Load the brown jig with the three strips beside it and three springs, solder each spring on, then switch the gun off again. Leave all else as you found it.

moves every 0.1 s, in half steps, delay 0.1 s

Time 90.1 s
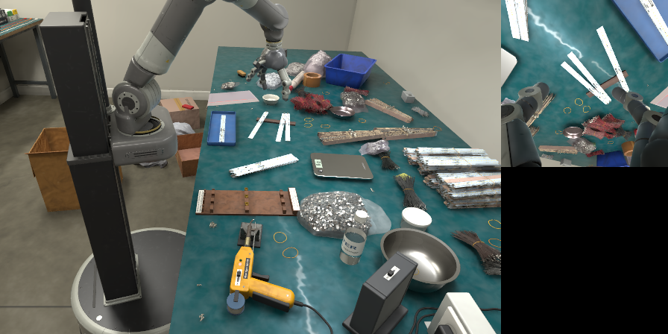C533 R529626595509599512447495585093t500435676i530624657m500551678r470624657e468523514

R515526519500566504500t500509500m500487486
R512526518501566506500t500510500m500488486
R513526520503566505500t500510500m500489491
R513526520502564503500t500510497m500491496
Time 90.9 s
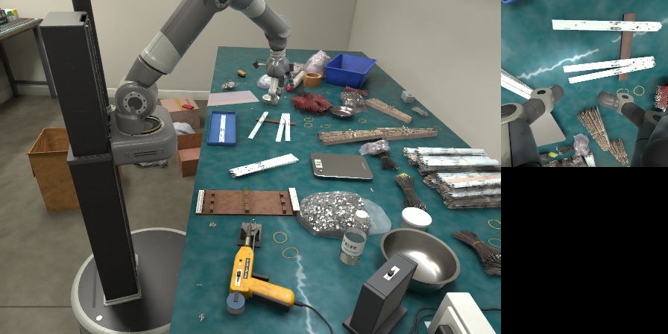C533 R535638603509600505545492589044t500460665i530624657m500528660r470624657e475529529

R513526520505564502500t500508495m500499500
R511528519505566502500t500503501
R512526518505566502500t500498504i500499502m500492497r500498502
R512526518506564499500t500502501i500501500m500499500r500501500
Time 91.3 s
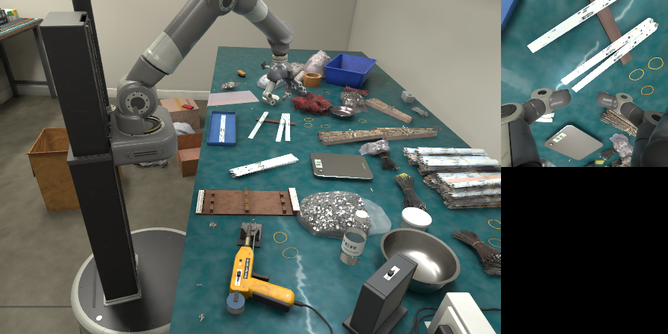C533 R538644608509600504583490555035t500469658i530624657m500527660r470624657e476533536

R513526520505564497500t500503499m500501501r500501500
R511526519505566497500
R512530518506564499500
R511546515505554497500
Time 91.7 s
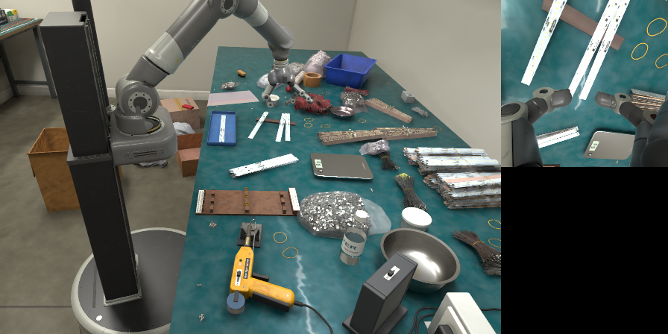C533 R541650612511599503599488508032t500470658i530625656m500526660r470625657e477537544

R509564511504542495500e516530528
R504568507503524498500
R501558502
R500532500
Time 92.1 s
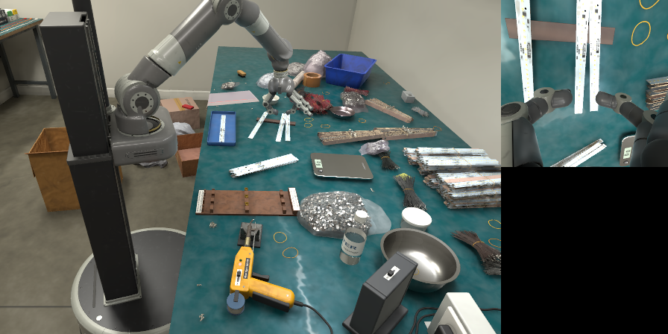C533 R543663614513599502597488481032t500471658i530625656m500526660r470624657e480543549

R498510501
hold
hold
hold
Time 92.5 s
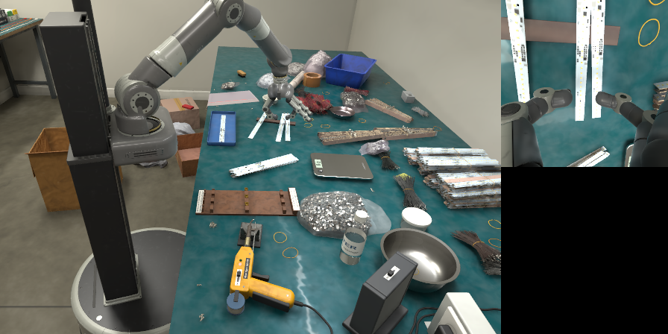C533 R542666614513599502597487482032t500471658i530625657m500526660r470624657e481543549

hold
hold
hold
hold
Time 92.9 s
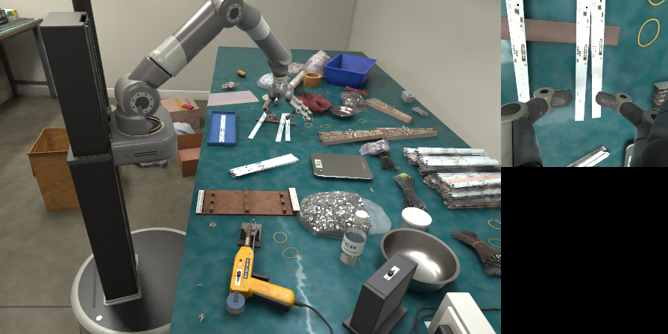C533 R542666614513599502598487482032t500471658i530625657m500526660r470624657e481543549

hold
hold
hold
hold
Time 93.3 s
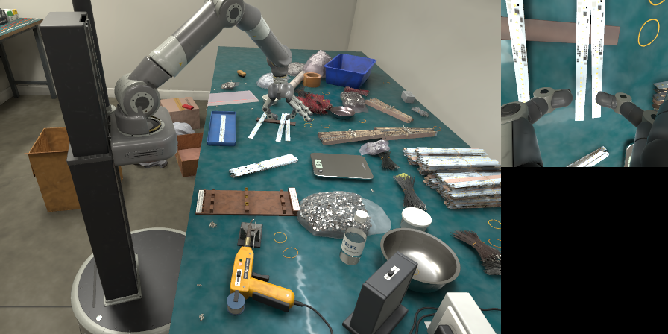C533 R542666614513599502598487482032t500471658i530625657m500526660r470624657e481543549

hold
hold
hold
hold
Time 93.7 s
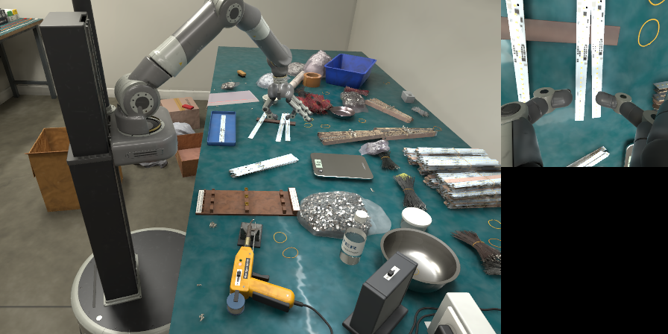C533 R542666614513599502598487482032t500471658i530625657m500526660r470624657e481543549

hold
hold
hold
hold
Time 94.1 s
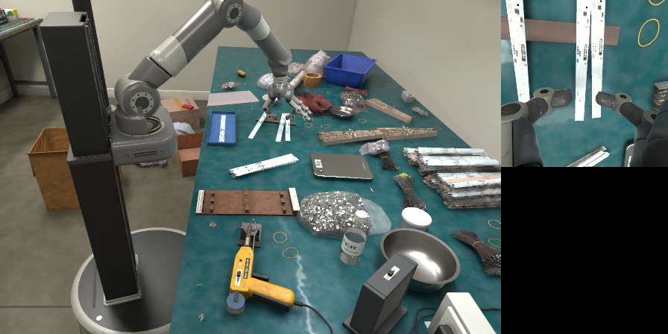C533 R542666614513599502598487482032t500471658i530625657m500526660r470624657e481543549

hold
hold
hold
hold
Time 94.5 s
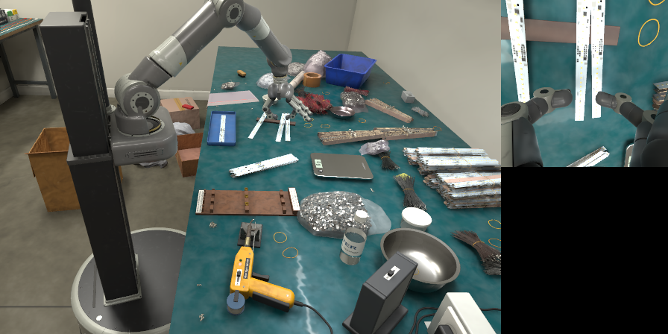C533 R542666614513599502598487482032t500471658i530625657m500526660r470624657e481543549

R500504500m500499500
R502526499t500501499i500499501m500498499
R502548499499500503500t500502499i500496503m500497499r500497502
R500554500500500504500t500501500i500499500m500499500r500500499
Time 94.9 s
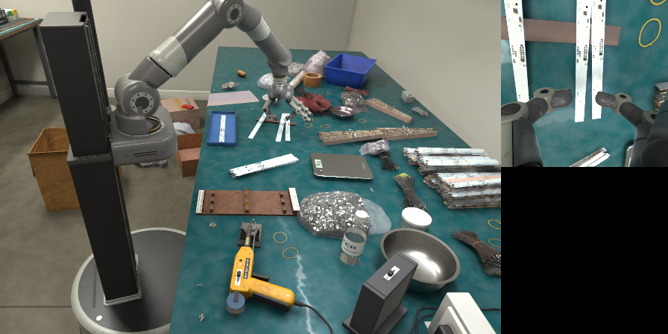C533 R543670614513599502598488482030t500471658i530625657m500525660r470624657e483546550

R500546500t500502499i500499501m500498499r500499501
R502532499t500501500i500502498m500499500r500505496
R500522500i500497503m500497499r500502498
R500510500t500501501i500500499m500501501r500504496
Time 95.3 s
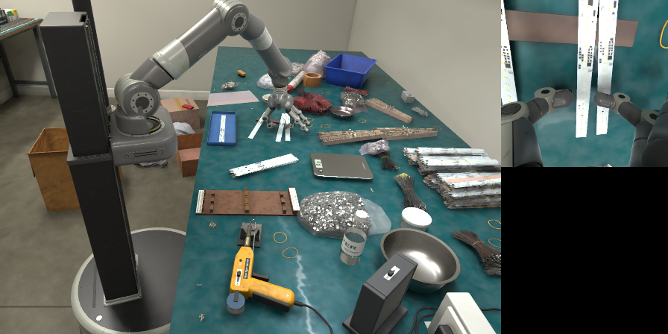C533 R543679614511599502598489482027t500472657i530623658m500523659r470622660e485551552

Ri500505496r500504496
Ri500505496r500505496
Ri500505496
hold
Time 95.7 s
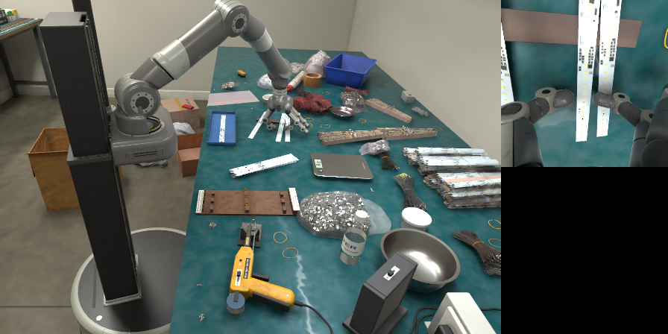C533 R543680614511599502598489482027t500473658i530623659m500524660r470623659e485551552

hold
hold
hold
hold
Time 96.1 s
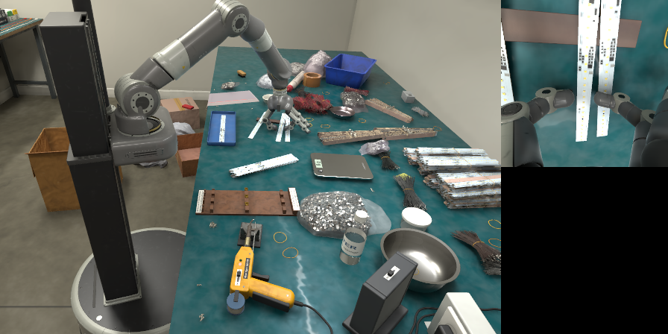C533 R543680614511599502598489482027t500473658i530623658m500524660r470625657e485551552

hold
hold
hold
hold
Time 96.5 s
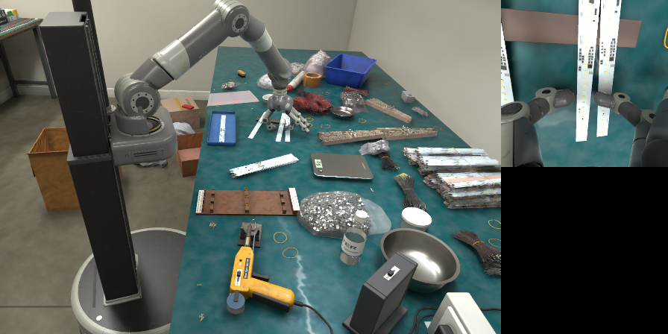C533 R543680614511599502598489482027t500473658i530623658m500524660r470625657e485551552

hold
hold
hold
hold
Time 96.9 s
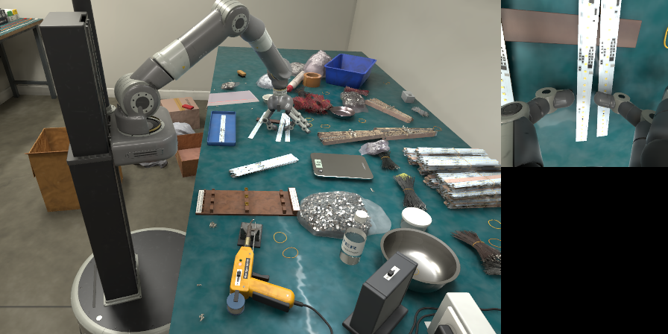C533 R543680614511599502598489482027t500473658i530623658m500524660r470625657e485551552

hold
Rt500503500m500498500
Rt500505500m500495500
Rt500505500
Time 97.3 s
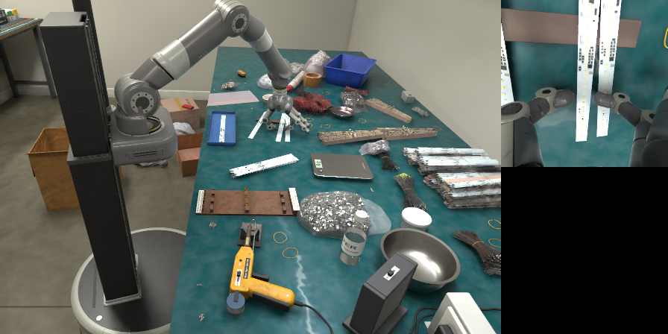C533 R543680614511599502598489482025t500475658i530623658m500523660r470625657e485551552

Rt500504500m500495500
Rt500503500m500495500
Rt500503500m500495500
Rt500504499m500495500
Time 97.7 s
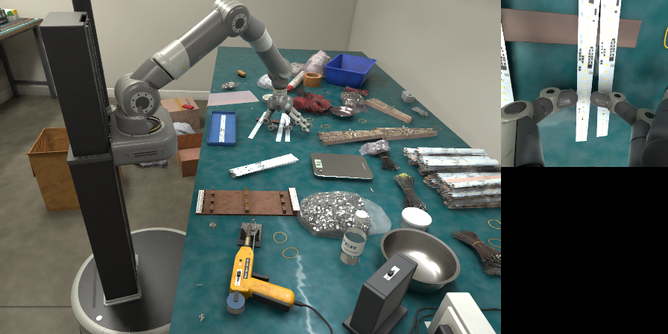C533 R543680614511599502598489482014t500479658i530623658m500517660r470625657e485551552

Rt500499499m500499500
Rt500501498i500499500m500498498r500498502
Rt500500499i500497502m500498498r500495504
Rt500502500i500497503m500497499r500494505
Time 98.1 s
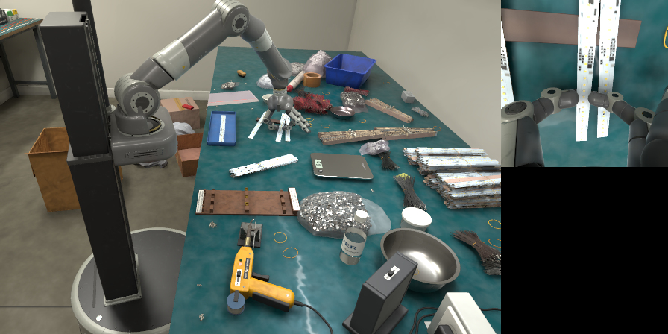C533 R543680614511599502598489482012t500480657i530621660m500515660r470624658e485551552

Ri500499501r500495504
Rr500494505
Ri500499501r500494505
hold
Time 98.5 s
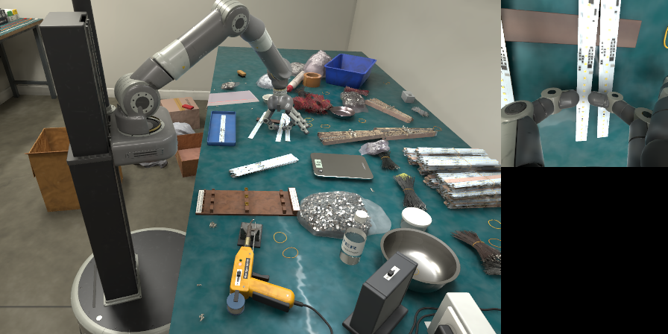C533 R543679614511599502598489482011t500480658i530618663m500515660r470617664e485551552

Rr500499500
Rr500502498
Rr500501499
Rr500497502
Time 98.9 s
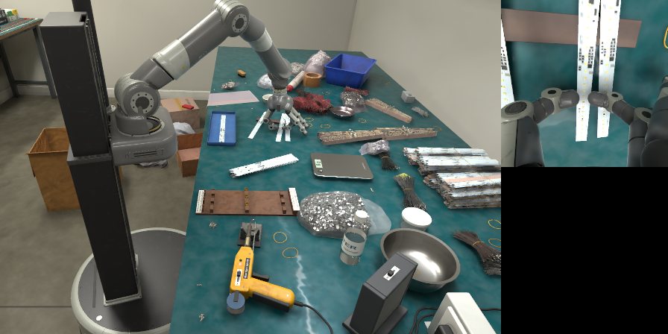C533 R543679614511599503598489482011t500481658i530617664m500515660r470615665e485551552

hold
hold
hold
hold
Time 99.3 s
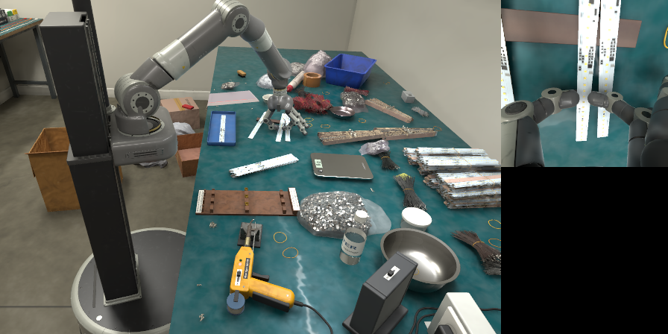C533 R543679614511599502598489482011t500481658i530617664m500515660r470611667e485551552

R500486500t500502499m500496498r500499501
R500466500i500498502r500496503
R500440500t500503499i500496503m500495498r500495503
R499424498i500496503
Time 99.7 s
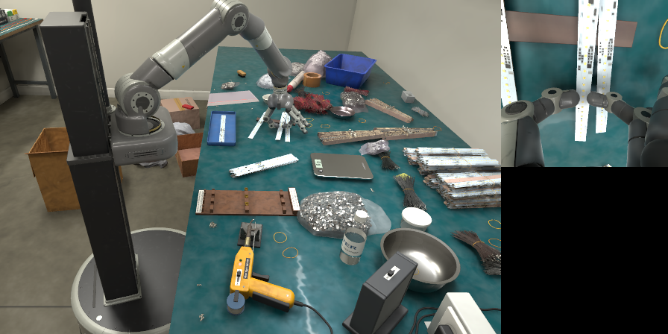C533 R543674614511599503598489482009t500481658i530615665m500513660r470609669e483547550

R499416494500498500500i500498502r500497502
R496418481499492503500t500504499r500496502
R491434450499482503500
R484456417499472503500i500499501m500495498e481450428
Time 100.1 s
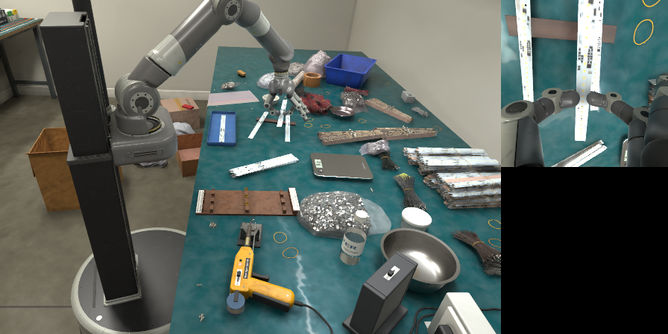C533 R542657611511599503598489486008t500481658i530611668m500513660r470604672e477537543

R478478395499464503500i500497502r500497501e481452417
R478494386499460503500e481458417
R476502383499460503500i500499500e479464420
R477500380498460501500i500499500m500494497e473468423
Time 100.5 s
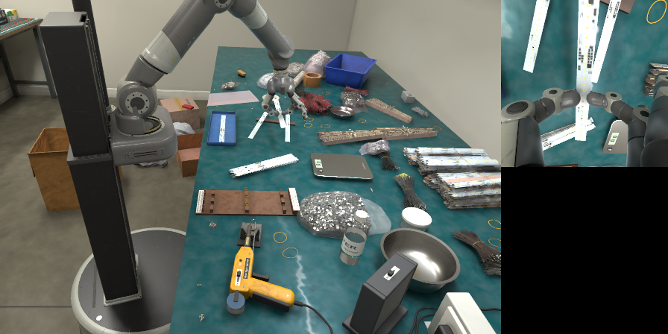C533 R537653588509599506599490514008t500482658i530608670m500513660r470600673e472527525

R477500380497460502500i500498501
R478500382497460504500i500495503
R477500385499460503500
R476500383499460503500
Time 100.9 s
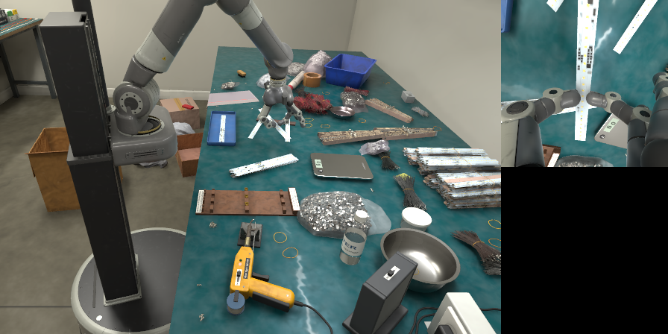C533 R532653562507600507589491544007t500482658i530605671m500512660r470600674e465521509

R475500381497460502500
R477500380497458502500t500504498i500498501
R478500382497458502500
R478500382498460501500
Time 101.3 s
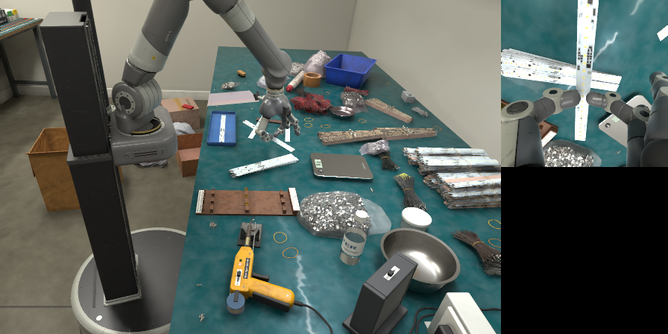C533 R526653536504600507571492570007t500482658i530603673m500512660r470600674e456517498

R476500383498460501500
R476500383497460502500i500498501e470498450
R478500382497460502500e473500451
R478500382498458501500
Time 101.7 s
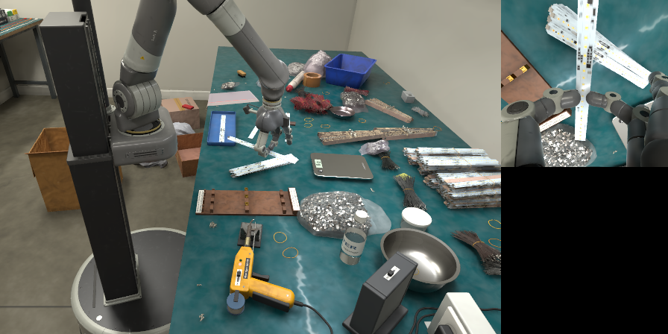C533 R521653510502600507547493588007t500482658i530601673m500512660r470600674e448516487

R476500383498458501500
R476500383497460499500
R476502383496460500500
R477506389496462500500
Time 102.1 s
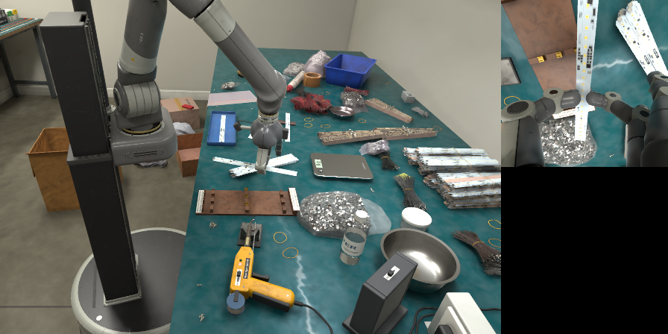C533 R516653484500600507517493598006t500483658i530601674m500512660r470600674e442517478

R485532415497470499500
R490560446498480501500i500499500
R496568477
R500556496
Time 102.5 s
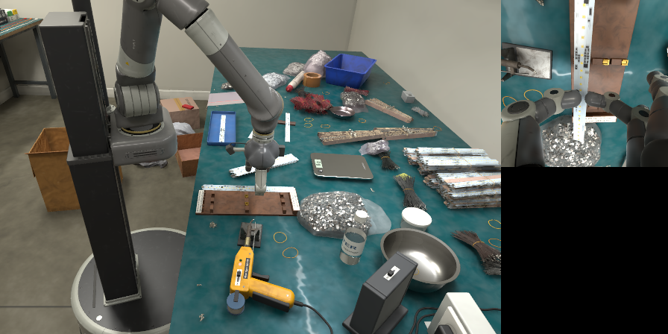C533 R512662467499600506497494600004t500483658i530600674m500511659r470600674e445523468

R499532503
hold
hold
hold
